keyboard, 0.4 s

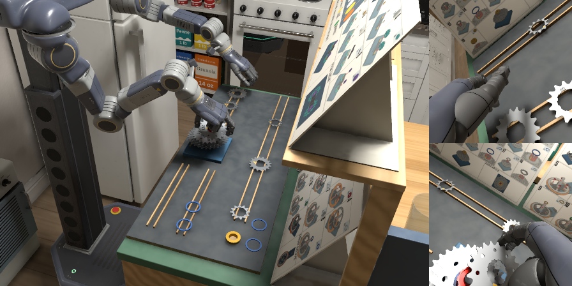R 14 778 1102, -3 96 26, 98 8 -17, 82, tips 15 -1 125, 24 96 126, 6 96 125, -10 42 56, -22 42 51. L 113 843 1479, 2 100 0, -95 2 30, 0, tips 64 -96 79, 23 -80 105, 5 -84 111, -14 -78 106, -32 -68 91. Base. Camera 899, 2 61 80, 100 -3 0

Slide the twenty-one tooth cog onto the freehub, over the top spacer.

R> a8 f4 w22 k10 e9 x15
